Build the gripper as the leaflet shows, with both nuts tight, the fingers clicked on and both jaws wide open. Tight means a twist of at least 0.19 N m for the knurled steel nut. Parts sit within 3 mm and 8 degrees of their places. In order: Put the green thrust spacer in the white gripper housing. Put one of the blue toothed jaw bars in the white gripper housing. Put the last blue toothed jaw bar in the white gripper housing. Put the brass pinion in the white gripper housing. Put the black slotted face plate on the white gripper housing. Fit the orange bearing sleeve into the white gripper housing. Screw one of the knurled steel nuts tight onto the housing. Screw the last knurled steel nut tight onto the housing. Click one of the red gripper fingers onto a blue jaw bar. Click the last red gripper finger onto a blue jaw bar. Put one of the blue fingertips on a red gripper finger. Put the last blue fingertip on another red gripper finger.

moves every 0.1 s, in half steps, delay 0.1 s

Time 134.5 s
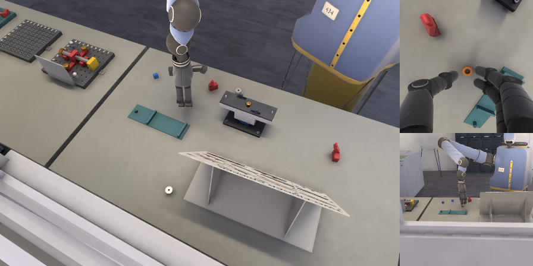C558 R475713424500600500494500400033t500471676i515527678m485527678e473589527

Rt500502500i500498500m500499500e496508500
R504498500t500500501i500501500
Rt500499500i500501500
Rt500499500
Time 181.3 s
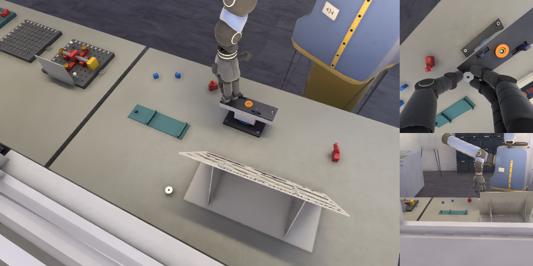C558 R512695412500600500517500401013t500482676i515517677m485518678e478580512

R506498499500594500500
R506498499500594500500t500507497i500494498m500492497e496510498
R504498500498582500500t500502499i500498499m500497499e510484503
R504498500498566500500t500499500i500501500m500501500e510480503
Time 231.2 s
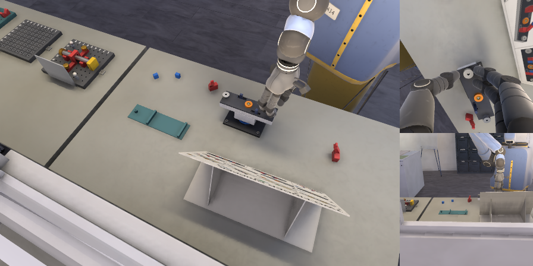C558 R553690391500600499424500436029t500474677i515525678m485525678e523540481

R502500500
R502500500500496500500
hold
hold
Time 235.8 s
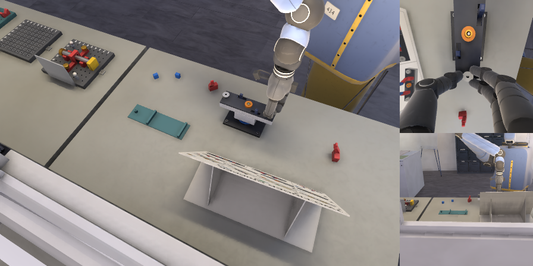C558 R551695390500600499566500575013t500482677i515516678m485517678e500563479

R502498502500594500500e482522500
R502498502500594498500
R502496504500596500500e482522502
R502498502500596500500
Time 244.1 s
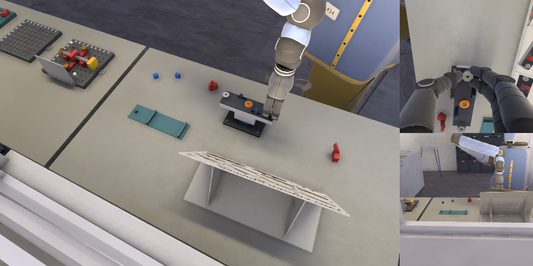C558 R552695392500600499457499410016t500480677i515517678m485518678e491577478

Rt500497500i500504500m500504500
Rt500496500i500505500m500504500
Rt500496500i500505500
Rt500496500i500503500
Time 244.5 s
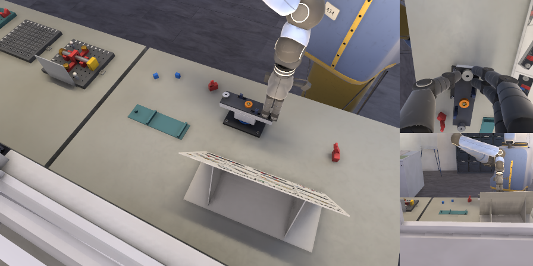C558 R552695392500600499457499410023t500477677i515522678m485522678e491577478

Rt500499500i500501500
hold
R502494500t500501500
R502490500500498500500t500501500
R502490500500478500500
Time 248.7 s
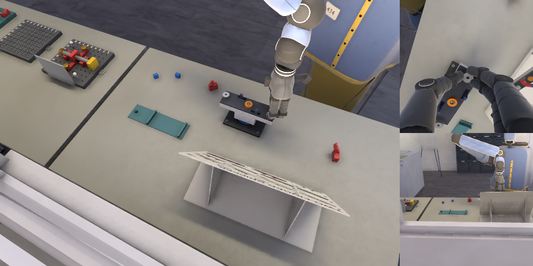C558 R553695392500600499495499400010t500482676i515511677m485519678e492575478

R494496499t500516493i500493497m500484494
Rt500502500i500499500m500498500
Rt500499500i500501500m500501500
Rt500498500i500503500m500502500
Rt500497499i500504499m500503499
Rt500497499i500504499m500503499
Rm500502500
hold
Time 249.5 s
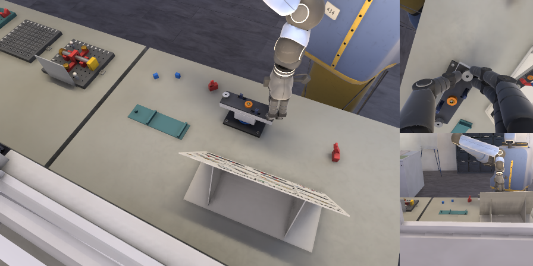C558 R552695392501600499495499400019t500478676i515517677m485522678e492575478

R502496502t500501500
R506492499i500498499
R506490499500490500500i500497499e506490501
R504492500500470502500
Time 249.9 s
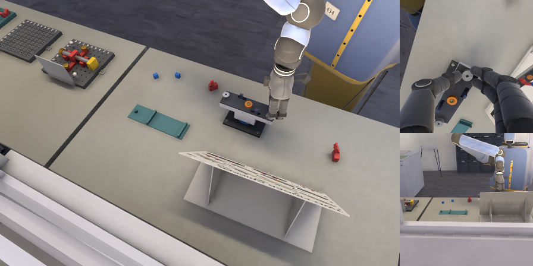C558 R552694391500600499498499400019t500478675i515517676m485523678e492574478

R502494500500450502500i500499500
R502498500500432500500e505490505
R502498498500422500500
R502496498500418502500t500499501i500504501
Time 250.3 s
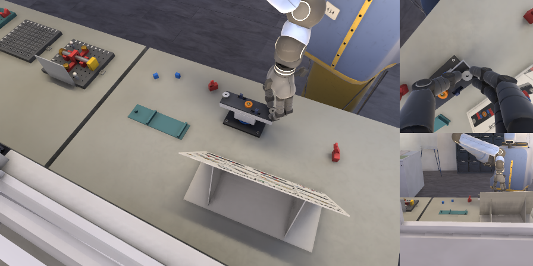C558 R552693391500600499544499410019t500479675i515516676m485523678e494571479

R502500500500424502500t500498501i500505501e508488501
R500504498500438502500i500505501
R500504498500458500500i500504501
R502504500500480500500t500499500
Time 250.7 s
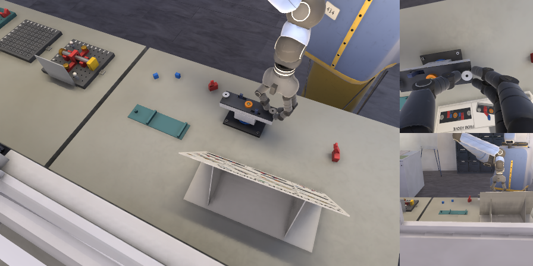C558 R551694391500600499580499440023t500477676i515521677m485523678e496569479

Rt500504500i500497501m500495500
hold
Rm500495500
Rt500499500i500495500m500495500
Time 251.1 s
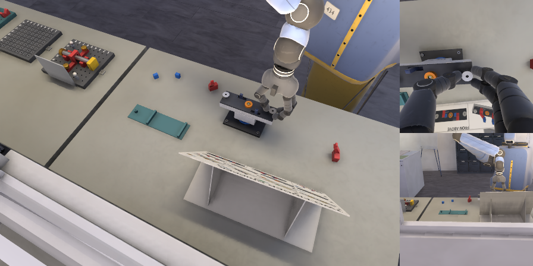C558 R551695391500600499582499442018t500479677i515519678m485519678e496569479

Ri500495500m500495500
Ri500499500m500495500
Rt500511496i500493497m500494497
Rt500523490i500485493m500486493
Rt500526489i500482492m500483492
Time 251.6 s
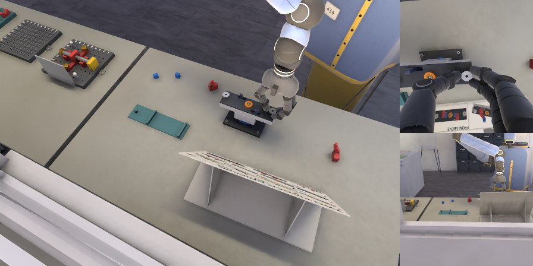C558 R551695391500600499582499442014t500479676i515516678m485515678e495569479

Rt500521491i500485494m500485494
Ri500485494
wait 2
R504498500500516500500t500523489i500482492m500482492
R504498500500532500500t500526487i500480491m500480491e498506498
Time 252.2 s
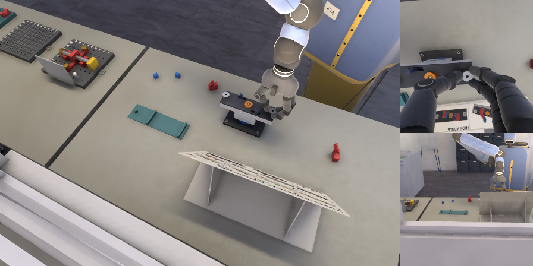C558 R551695391500600499582499442012t500481676i515515677m485515678e495569479

R504496500500542500500t500529485i500479490m500478489
R504496500500548500500
R502496500500548500500i500481491m500477489
R502496500500544500500t500528486
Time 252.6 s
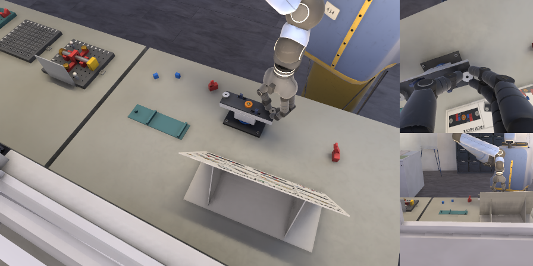C558 R552695392500600499561499421010t500481675i515513677m485516677e495571479

R502496498500528500500e496504500
Ri500484493m500475489
hold
hold
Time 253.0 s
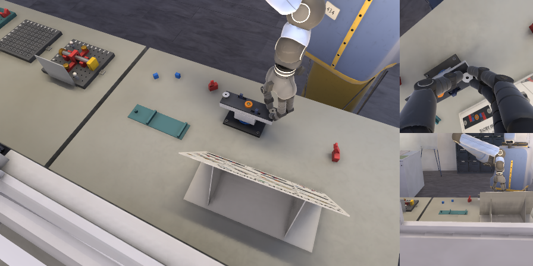C558 R552695392500600499544499410010t500482675i515510676m485517678e494572478

Rt500515494i500493497m500487495
Rt500499500i500500499m500499500
Rt500499500i500501500m500501500
Rt500498500i500502500m500502500
Rt500498499i500502499m500503499
hold
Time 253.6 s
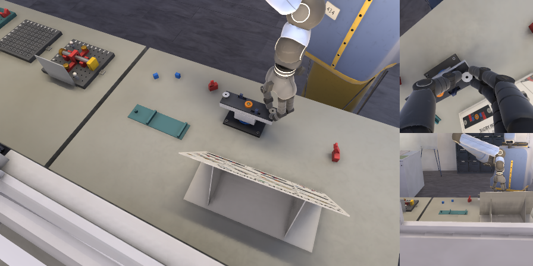C558 R552695391500600499544499410016t500478676i515514677m485519678e494572478

Rm500502500
hold
R502498500500482500500t500501500
R502498500500450500500t500502500
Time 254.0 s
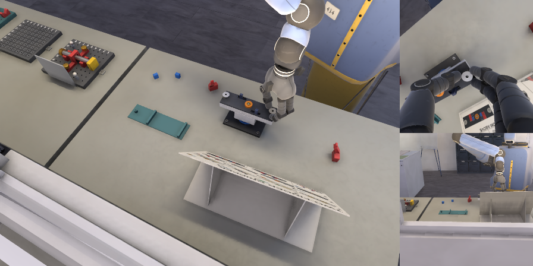C558 R552695391500600499549499413019t500477675i515516676m485521678e494571478

R502498500500446502500t500502502i500504502m500496501e506492501
R502498500500472502500
Rt500503501m500495500
Rt500499500m500494499
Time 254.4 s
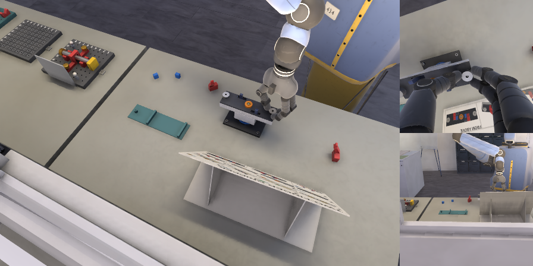C558 R551695391500600499569499427018t500479677i515520678m485519679e495570479

Rt500506498i500496499m500495498
Rt500517493i500487495m500487495
Rt500523490i500483493m500483493
Rt500519492i500488495m500486494
R504498500500508500500t500521491i500486495m500484494
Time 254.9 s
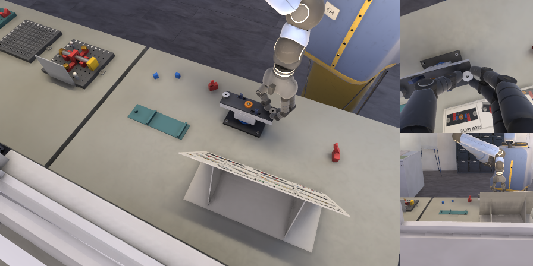C558 R551695391500600499568499427012t500481676i515517677m485516678e495570479

R502498498500524500500t500520491
R502498498500538500500t500523489i500484494m500482493
R500498498500550500500t500526487i500481492m500482492e492510501
R500498498500556498500t500529485i500479491m500480491
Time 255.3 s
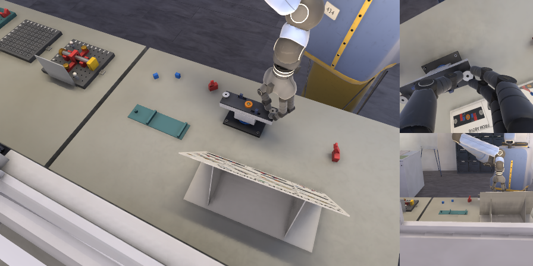C558 R551695391500600499556499417011t500482676i515517677m485514677e494572478

R500496500500558500500i500478490
R498496500498546500500m500482491
R498498498498524500500m500481491
R498498498500508500500
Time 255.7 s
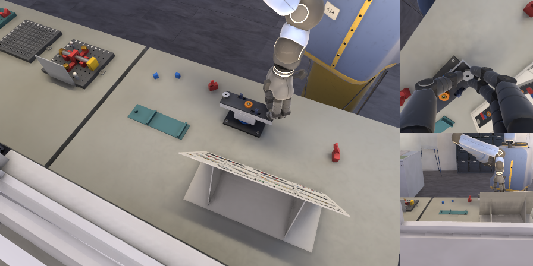C558 R551695392500600499521499402010t500482676i515517677m485512677e492574479

Ri500476490m500484493
hold
Rt500515494i500487496m500492497
Rt500501500i500499500m500499500
Rt500499500i500501500m500501500
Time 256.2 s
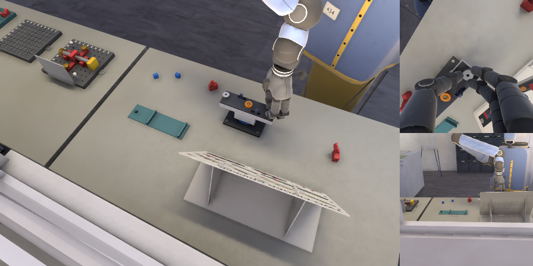C558 R551695392500600499518499402011t500482676i515519678m485512677e492574479

Rt500498500i500502500m500503500
Rt500497499i500503499m500504499
R502498500
Rm500502500
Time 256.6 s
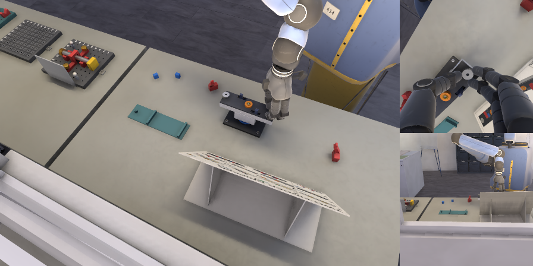C558 R550695391500600499517499402018t500478676i515522678m485515676e492574479

hold
R506496499500494500500e504494500
R512492501500484500500t500499501i500499501m500504501
R512492501500460502500i500500501m500505501
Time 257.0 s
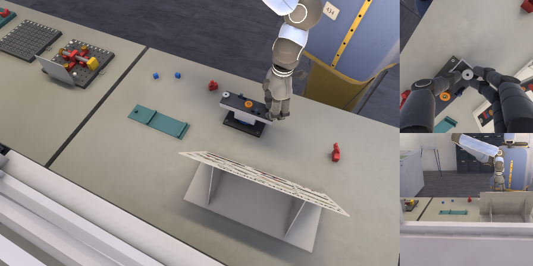C558 R551694391500600499523499403020t500477676i515523677m485517676e493573479

R506496499500430502500t500499501m500505502e508488501
R500500498500430502500t500499500m500504501
R500502498500462500500t500499500
R500502498t500504500i500495500m500495500
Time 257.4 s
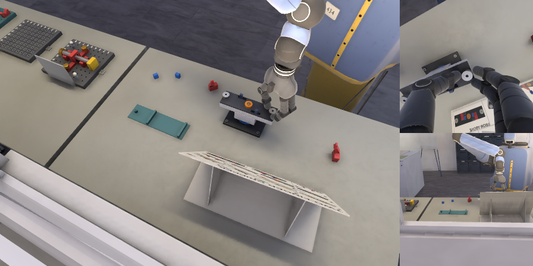C558 R551694391500600499560499420024t500476676i515523678m485522678e495570479

Rm500495500
Rt500504500i500495500m500495500
Rt500499500i500494500m500495500
Rt500499500i500499500m500495500
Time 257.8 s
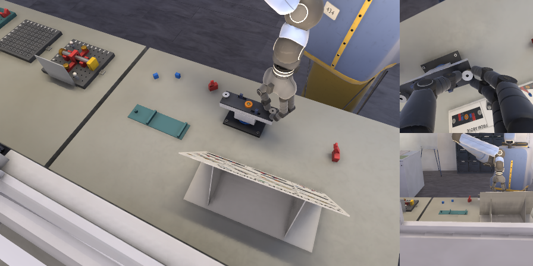C558 R551695391500600499561499421016t500479677i515519679m485517678e494571479

Rm500495500
Rt500505499i500495498m500497499
Rt500516494i500486495m500490496
Rt500523490i500480492m500484493
Rm500485493
R504496500500514500500i500480492m500485493
R504496500500546500500e496508498
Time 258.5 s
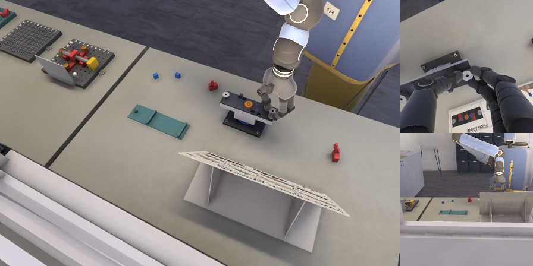C558 R551695391500600499560499420011t500481676i515517678m485512677e494571479

R504496502500572500500t500522490i500480492m500485493
R506496503500588500500t500525488i500478491m500482492
R504498502500594500500t500528486i500477490m500478490e486520498
R502498502500592498500t500529485m500475488
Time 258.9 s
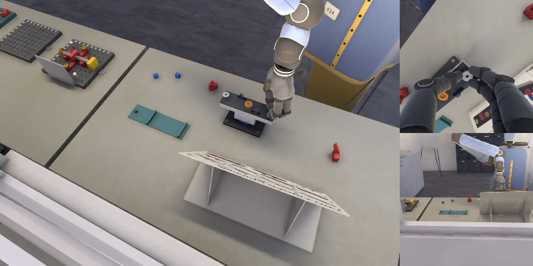C558 R552695391500600499517499401011t500481676i515513678m485515678e493574478

R500498502500582500500i500481491m500473487e488518501
R496496502500548500500i500484492m500470486
R496496502500518500500
Ri500486493
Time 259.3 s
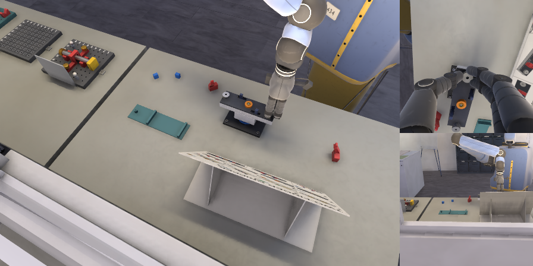C558 R553695391500600499463499407009t500482675i515509677m485518679e491577478

hold
Rt500520491i500490495m500477490
Rt500506498i500497499m500493498
Rt500499500i500501500m500501500
R494498503t500498500i500502500m500502500
Rt500497500i500502500m500503500
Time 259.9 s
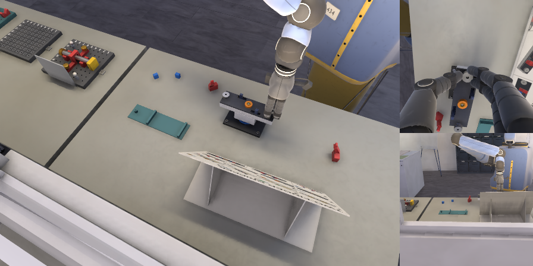C558 R553695391501600499462499408014t500480676i515512678m485521679e491577478

Rt500496499i500504499m500504499
Rt500492500i500512500m500505499
Rt500495500i500514500m500503499
Rt500498501i500513500
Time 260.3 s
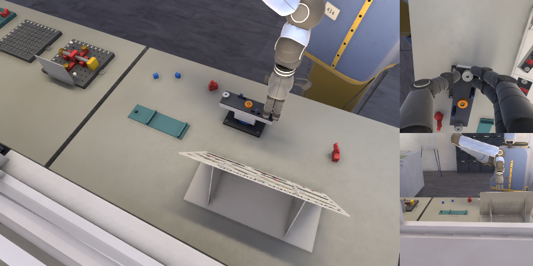C558 R552695392500600499461499408028t500473676i515523677m485525678e491577478

Ri500505500
R506492499t500494501i500506501m500507500
R506472499500498500500t500493500i500505500m500508500
R508454497500490500500i500504500
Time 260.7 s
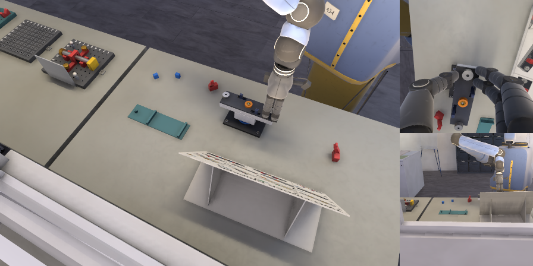C558 R552692392501600499462499408040t500469677i515531678m485530678e491576479

R523450487500464502500t500497500i500502500e524464497
R540458477500438502500e538460479
R547472472502426502500e537468471
R545484472502426502500e534478468
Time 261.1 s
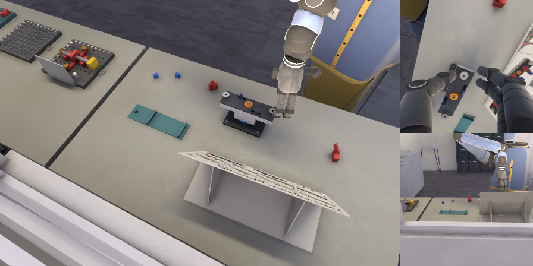C558 R557684388500600499494499400045t500466677i515533678m485533678e496569477

R543488473500426500500e533480470
R545490474500426500500e533482472
R547494474500424500500e534484468
R545496472500426502500e534484468
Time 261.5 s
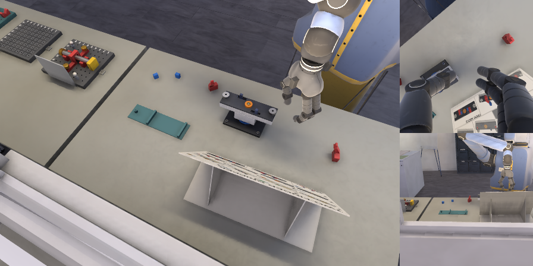C558 R568682382500600499556499417045t500466677i515533678m485533678e507563468

R545498472500426502500e534484468
R545500472500426500500e535486470
R543500473500426500500e537486471
R545502474500424500500e539486471
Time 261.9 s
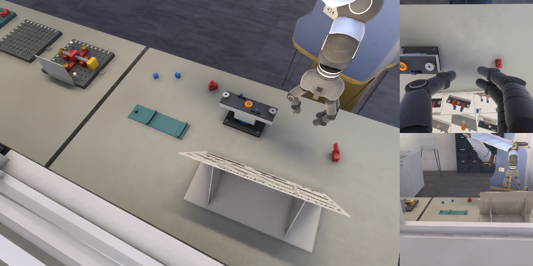C558 R577682376500600499592500461045t500466677i515533678m485533678e516558461

R547504474500424500500e541488469
R545506472500426500500e541490469
R545506472500426500500e543490469
R545508472500426502500e543490471
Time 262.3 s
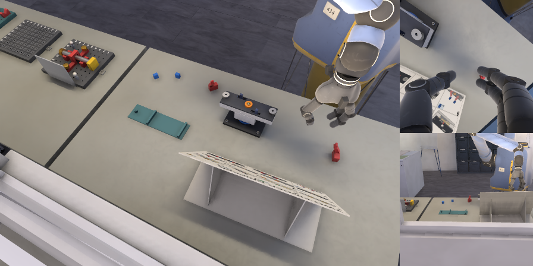C558 R586684370500600500599500510045t500466677i515533678m485533678e524556456

R545510474498426502500e545490470
R545512474500426500500e545490470
R545514472500426500500e547492468
R543520473500426500500e547498468
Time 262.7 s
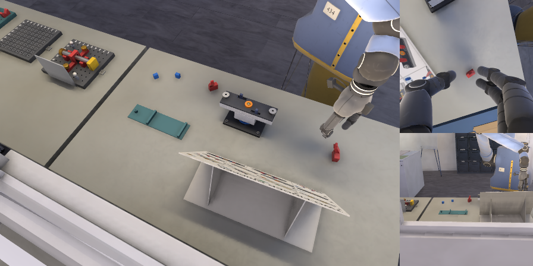C558 R596687364500600500573500568045t500466677i515533678m485533678e538552447

R541524475500432500500e543500471
R538524477498440500500e539502473
R528526484498452500500
R521528489498464500500
